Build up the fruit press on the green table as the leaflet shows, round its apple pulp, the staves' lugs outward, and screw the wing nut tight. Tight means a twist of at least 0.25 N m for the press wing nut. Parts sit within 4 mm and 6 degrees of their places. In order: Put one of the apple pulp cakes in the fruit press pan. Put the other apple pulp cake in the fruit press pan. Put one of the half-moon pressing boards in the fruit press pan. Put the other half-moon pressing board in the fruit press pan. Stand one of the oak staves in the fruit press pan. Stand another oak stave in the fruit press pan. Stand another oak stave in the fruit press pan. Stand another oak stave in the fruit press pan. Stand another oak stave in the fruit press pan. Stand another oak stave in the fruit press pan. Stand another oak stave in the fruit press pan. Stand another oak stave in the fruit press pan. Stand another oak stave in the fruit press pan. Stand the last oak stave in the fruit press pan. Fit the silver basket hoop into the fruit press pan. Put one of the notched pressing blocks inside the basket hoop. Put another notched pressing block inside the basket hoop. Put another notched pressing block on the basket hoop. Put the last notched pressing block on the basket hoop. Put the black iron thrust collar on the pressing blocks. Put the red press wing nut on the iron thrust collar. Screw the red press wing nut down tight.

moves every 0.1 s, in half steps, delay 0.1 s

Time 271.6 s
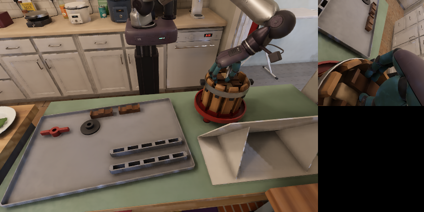C543 R560585389501598519400501504030t516524624i523570625m507569625r490543556l478542551e549504456

R495364504499502498500
R485376503500504500500t497498500
R468404503500508500500t497499500
R436452500500518500500
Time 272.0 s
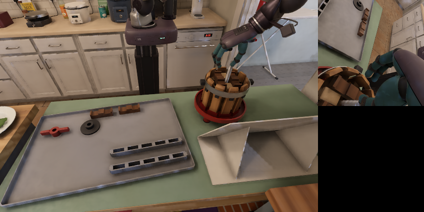C543 R559567389502598518400501505032t515522624i523570625m507569625r490543556l478542551e545496458

R403492496500526500500t501502500m500501500r500498504l501498502e481472501
R373528495498536501500i501500500r500499503l501497503
R354552496498540501500r500498507l500498505
R343564497498544501500r500500504
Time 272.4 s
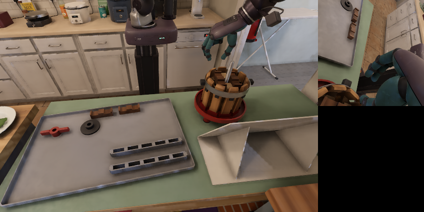C543 R546562389504598518402501518032t514522624i523570625m507570625r490542558l479540553e542490458

R339570495498544501500r500500502l501500503
R339570495498544501500r500500502l501500502
R340570497498544501500
R338572498498544501500r500500502l500500502
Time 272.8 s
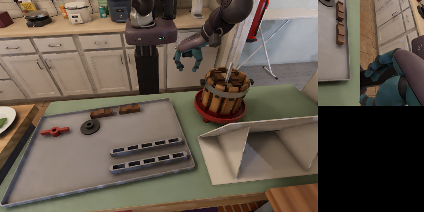C543 R518575388508598515410501544032t514523624i524570625m507570625r490541563l479539558e537489450

R338572498498544501500r500500502
R338572498498544501500
R339570495498544501500r500499501e454546412
R340570497500544503500
